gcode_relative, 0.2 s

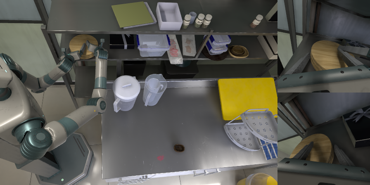R 652 374 367, 17 85 -49, 75 -44 -49, 91. L 528 407 369, 59 73 -35, 80 -47 38, 123. Camera 249 -605 1523, 35 34 -87, 82 -56 11

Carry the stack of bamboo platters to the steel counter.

T1 G91 G1 X2.2 Y-1.9 Z-0.5 A0.0 B0.0 C0.0 S86.5
T2 G91 G1 X1.7 Y-2.1 Z0.1 A0.0 B0.0 C0.0 S118.0
